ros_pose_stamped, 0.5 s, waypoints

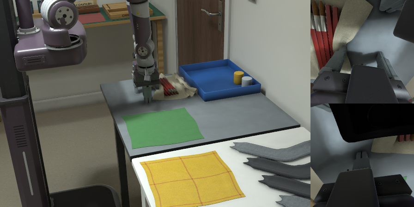R 363 -102 14, 0 5 -100, 100 0 0, 2. L 388 10 14, 2 -7 -100, -100 -1 -2, 80. Base. Camera 21 -1671 766, 21 88 -43, 97 -25 -5
right_pose: {position: {x: 0.3635, y: -0.1024, z: 0.0143}, orientation: {x: -0.705, y: -0.708, z: -0.020, w: 0.018}}
right_gripper: {position: 0.0020}
left_pose: {position: {x: 0.3876, y: 0.0096, z: 0.0138}, orientation: {x: 0.710, y: -0.703, z: 0.032, w: 0.019}}
left_gripper: {position: 0.0805}
base: {forward: 0.0000, left: 0.0000, turn_left: 0.000}

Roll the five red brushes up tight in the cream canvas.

right_pose: {position: {x: 0.3633, y: -0.1019, z: 0.0185}, orientation: {x: -0.705, y: -0.708, z: -0.020, w: 0.018}}
right_gripper: {position: 0.0060}
left_pose: {position: {x: 0.3876, y: 0.0090, z: 0.0179}, orientation: {x: 0.710, y: -0.703, z: 0.037, w: 0.017}}
left_gripper: {position: 0.0594}
